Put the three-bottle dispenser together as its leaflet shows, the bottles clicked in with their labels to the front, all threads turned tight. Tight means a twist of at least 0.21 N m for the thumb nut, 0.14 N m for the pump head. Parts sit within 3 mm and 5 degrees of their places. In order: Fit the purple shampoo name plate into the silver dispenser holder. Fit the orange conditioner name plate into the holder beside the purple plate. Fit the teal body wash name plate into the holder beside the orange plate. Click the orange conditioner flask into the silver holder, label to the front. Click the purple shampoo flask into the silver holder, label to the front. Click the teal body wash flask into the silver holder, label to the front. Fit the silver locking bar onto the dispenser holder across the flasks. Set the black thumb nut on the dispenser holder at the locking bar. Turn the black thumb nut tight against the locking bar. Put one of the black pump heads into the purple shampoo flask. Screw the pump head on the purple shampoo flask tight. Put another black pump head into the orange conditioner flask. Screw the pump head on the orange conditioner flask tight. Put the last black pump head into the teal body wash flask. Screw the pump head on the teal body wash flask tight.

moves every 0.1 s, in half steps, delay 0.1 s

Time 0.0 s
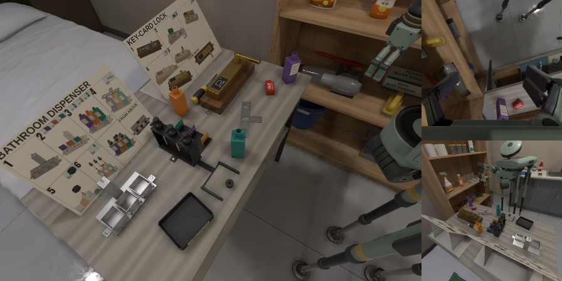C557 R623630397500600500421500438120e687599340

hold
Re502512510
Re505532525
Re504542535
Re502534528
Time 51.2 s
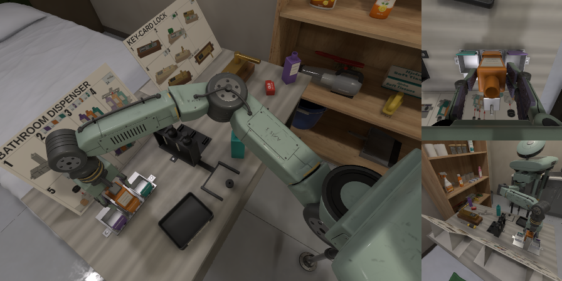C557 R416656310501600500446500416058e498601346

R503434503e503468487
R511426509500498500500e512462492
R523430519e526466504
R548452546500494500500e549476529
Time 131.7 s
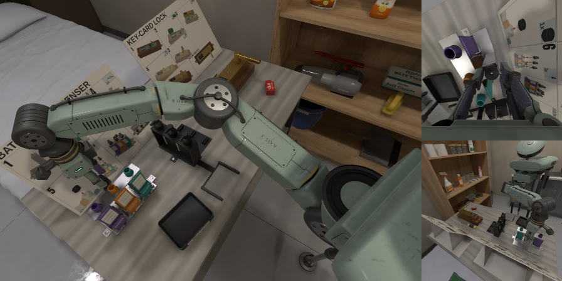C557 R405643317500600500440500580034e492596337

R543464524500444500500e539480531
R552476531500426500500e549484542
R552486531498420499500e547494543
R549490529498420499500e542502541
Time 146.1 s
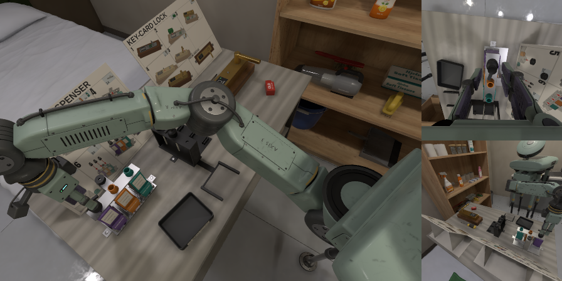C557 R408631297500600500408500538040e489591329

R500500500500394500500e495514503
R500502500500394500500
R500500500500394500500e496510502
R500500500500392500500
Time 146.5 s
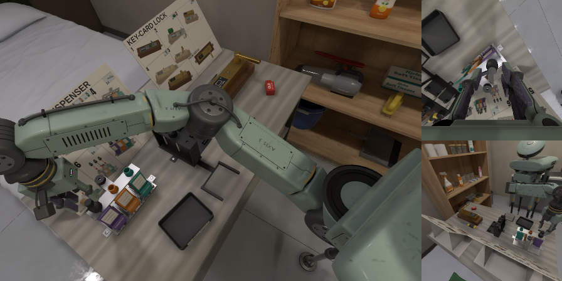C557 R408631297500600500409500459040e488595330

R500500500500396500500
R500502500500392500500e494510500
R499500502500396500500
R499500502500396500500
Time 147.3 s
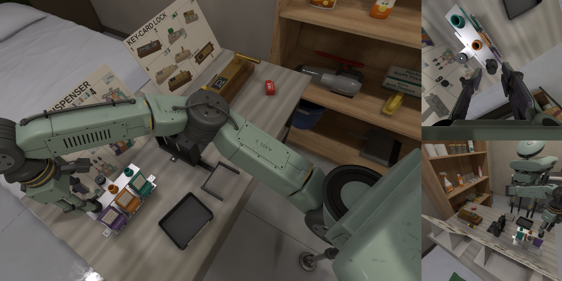C557 R408630297500600500544500410040e486599331

R498514499500412500500
R501534498500442500500
R502552501500472500500
R499556502
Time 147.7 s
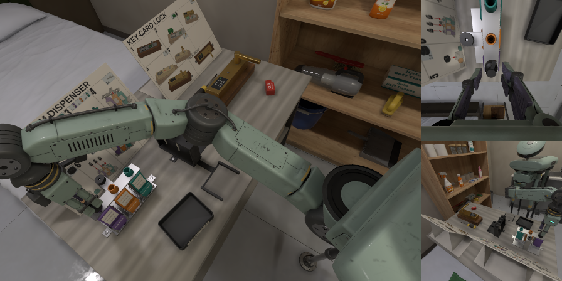C557 R408636297500600500585500447040e485603332

R500542500500498500484
R500520500
R500504500
hold
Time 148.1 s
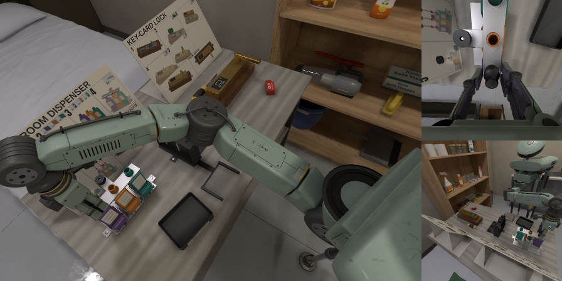C557 R408643297500600500586500449033e485608335

hold
hold
R501500498500502500494
hold
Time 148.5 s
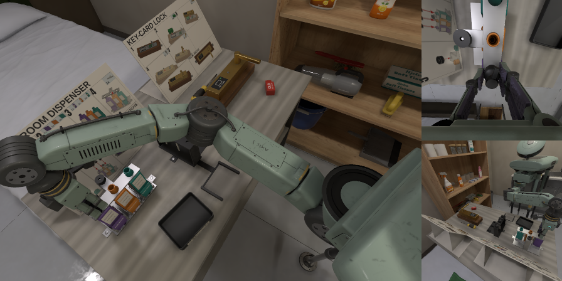C557 R408643297500600500586500449029e485608335

R500500500500526500500e503490500
R500500500500570500500
R500500500500602500500e504490501
R500500500502614501500
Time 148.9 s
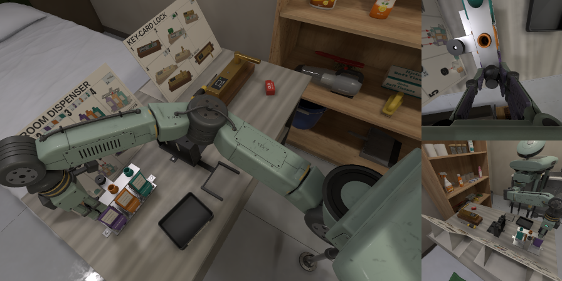C557 R408643297500600500563500423029e486607335

R500500500502616501500e507486501
R500500500500612500500
R502500501500614500500
R502500501503614500500e504486498
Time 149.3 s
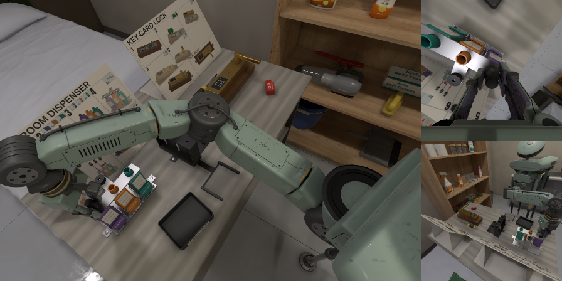C557 R408643297500600499481499402029e487605335

R502500501501614498500
R502500501501614498500e505484497
R502500501501612498500
R502500501501616498500e504484495
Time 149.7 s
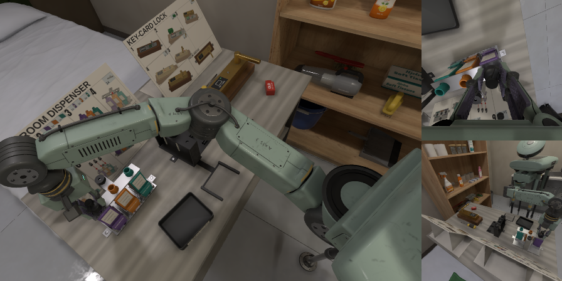C557 R408643297500600499413499450029e488602335

R502500501501616498500
R502500501501614498500e507482495
R502500501501614498500
R502500501501612498500e505482494
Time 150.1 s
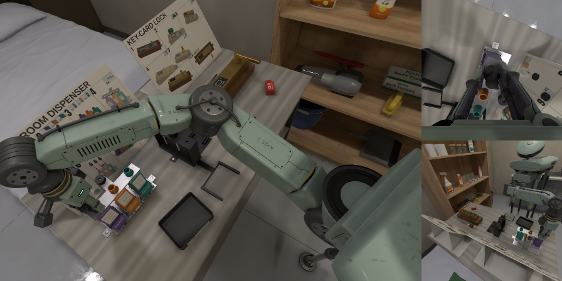C557 R408643297499600500406499534029e489598334

R502500501501590498500
R504500501500540497500
hold
hold
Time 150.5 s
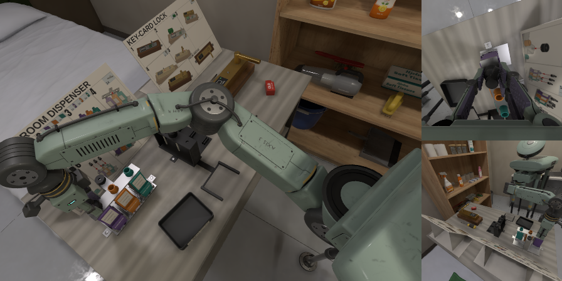C557 R408643297499600500435500576029e489596333

R504500501500500497511
hold
hold
R500500500
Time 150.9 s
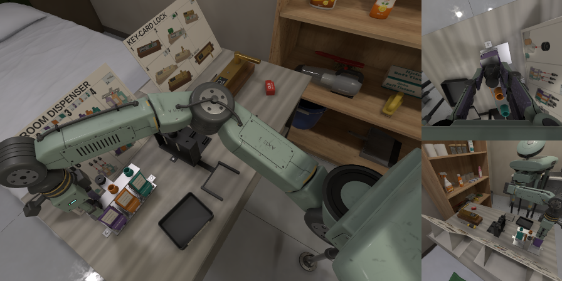C557 R408643297500600500435500576037e490596333

R498496499
R498476499
R500454500500498500500
R500448500500488500500
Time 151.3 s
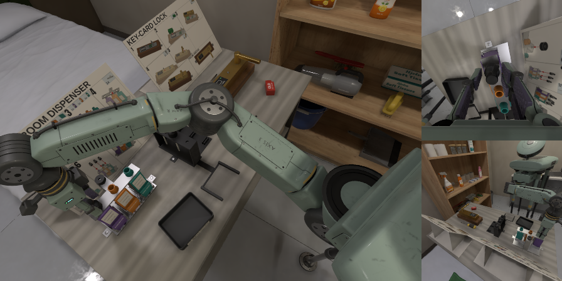C557 R408640297501600500435501576040e489595333

R500452500500472500500
R500470500500438500500e501490490
R500488500500408500500e500500497
R500496500500394500500e496510502
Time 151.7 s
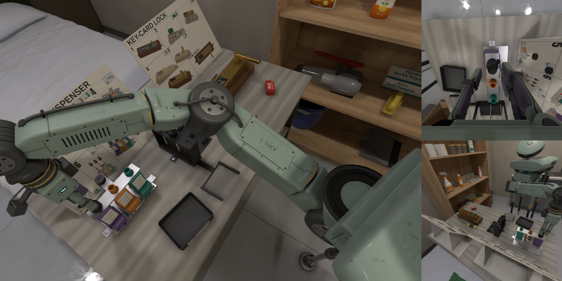C557 R408631297500600500413500549040e489592330

R500500500500392500500
R500502500500390500500
R500500500500390500500e496512502
R500500500500392500500
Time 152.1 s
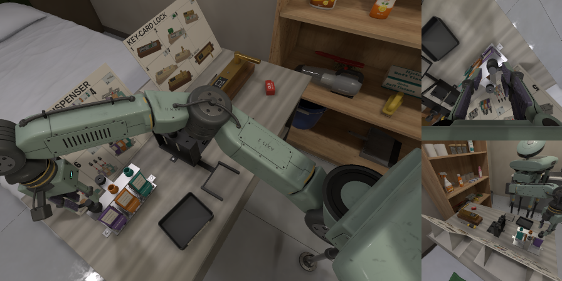C557 R408631297500600500405500469040e488596330

R500500500500392500500e496510502
R499502502500392500500
R499500502500392500500e499508502
R500500500500392500500
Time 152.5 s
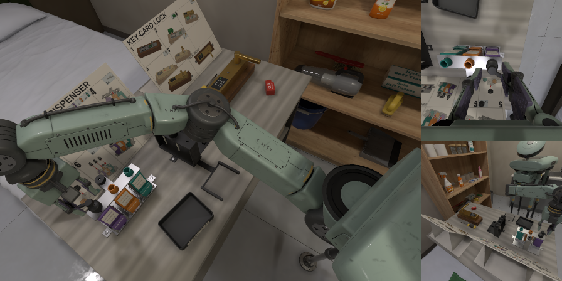C557 R408631297500600500458500409040e487598331

R500498500500392500500
R500500500500392500500e497506500
R500502500500392500500
R500500500500392500500
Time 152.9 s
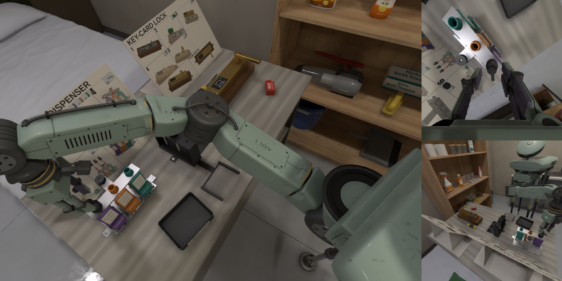C557 R408631297500600500539500408040e486600331

R498500499500392500500e494506498
R500500500500392500500
R500500500500392500500
R498502499500392500500e497506497
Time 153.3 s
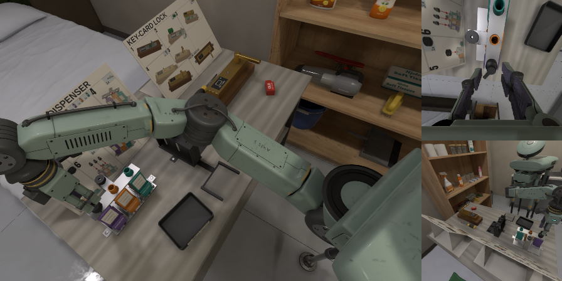C557 R408631297500600500594500466040e485602331

R498500499500394500500
R501498498500392500500e503492500
R500500500500388500500e506484500
R500500500500390500500
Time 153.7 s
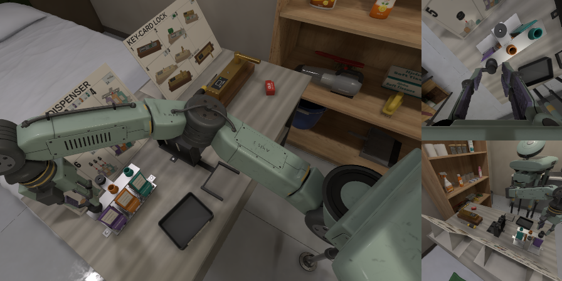C557 R408631297500600500589500545040e485603331

R500500500500390500500e500502500
R500500500500392500500
R500504500500398500500
R501524498500426500500
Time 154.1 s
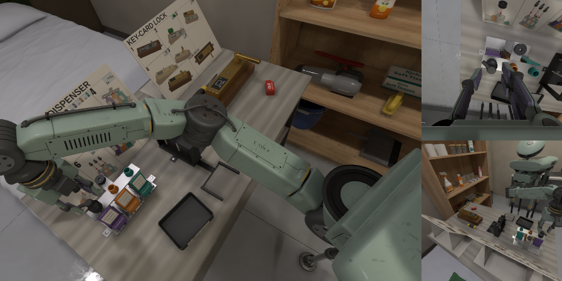C557 R408631297500600500528500596040e485602331

R501544498500458500500e504518517
R500554503500482500500e509512521
R499550502500496500484e510504516
R500532500
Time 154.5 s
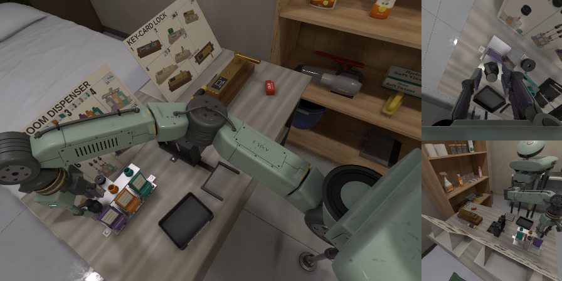C557 R408641297500600500498500600040e485606334

hold
hold
hold
hold
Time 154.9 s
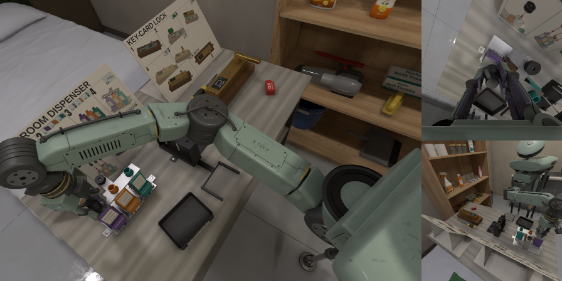C557 R408643297500600500499500600029e486607335

R500498500500500500494
hold
R500498500500508500500
R500500500500548500500
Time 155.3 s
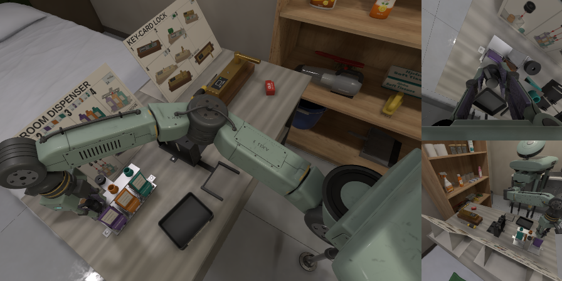C557 R408643297500600500500500600029e486607335

R500500500500590500500e503492500
R500500500500608500500
R499500502500610500500e506488500
R499500502500612500500
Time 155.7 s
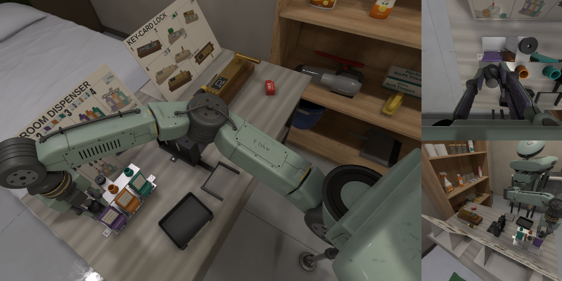C557 R408644297500600500561500579029e486606335

R500500503502614501500e507484501
R500500503502610501500
R500500503500612500500e506486500
R500500503500614500500
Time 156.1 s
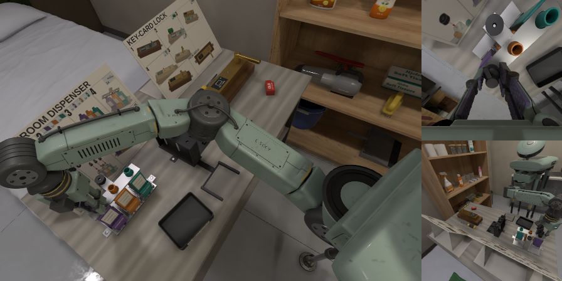C557 R408644297500600500600500505029e487603334

R502500501503610500500e504488498
R502500501503614500500e507482498
R503500503500614500500
R503500503500610500500e507484498
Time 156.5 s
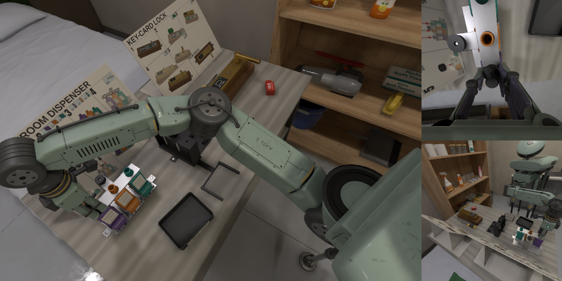C557 R408644297500600500569500428029e488600334

R503500503501612498500
R503500503501612498500e505482494
R504500501501610498500
R504500501501612498500e500498500
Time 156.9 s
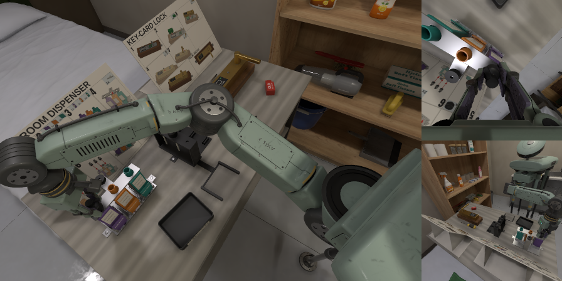C557 R408644297500600500492500400029e489597333

R503500500501610498500
R503500500501596498500
R503500500501576498500
R503500500501560498500e497506500
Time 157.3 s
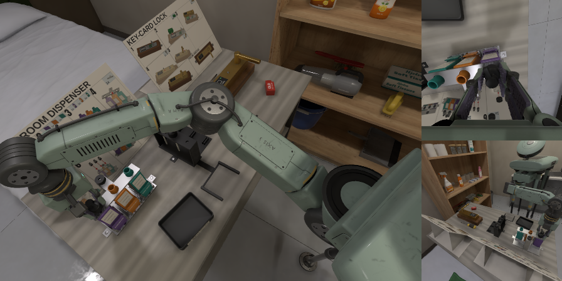C557 R408644297500600500426500433029e490596333

R503500500501548498500
R503500500500528500500
hold
hold
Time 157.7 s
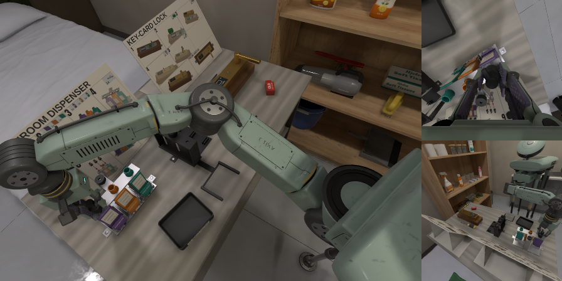C557 R408644297500600501410500456029e489596333

R502500501498502499511
hold
hold
hold
